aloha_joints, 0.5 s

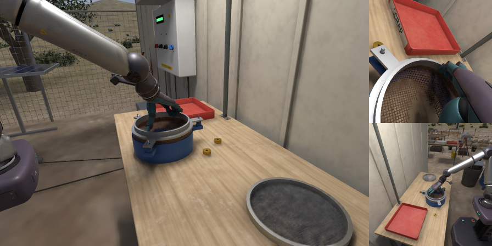R joints 57 27 46 105 15 30 -60, 531 -77 884, -1 0 -100, 87 49 -1, 96, tips 14 -31 111, 21 129 108, 4 129 109, -12 129 106, -30 124 85. Torso joints 557. Base. Camera 243 -674 1162, 50 77 -39, 83 -56 -4
[1.003, 0.478, 0.798, 1.839, 0.266, 0.532, -1.055, 1.00, 0.014, -0.031, 0.111, 0.021, 0.129, 0.108, 0.004, 0.129, 0.109, -0.012, 0.129, 0.106, -0.030, 0.124, 0.085, 0.557, 0.000, 0.000, 0.000]

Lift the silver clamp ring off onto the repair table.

[1.021, 0.439, 0.814, 1.821, 0.281, 0.579, -1.047, 1.00, 0.017, -0.051, 0.092, 0.021, 0.133, 0.104, 0.003, 0.137, 0.104, -0.013, 0.139, 0.098, -0.031, 0.125, 0.083, 0.557, 0.000, 0.000, 0.000]
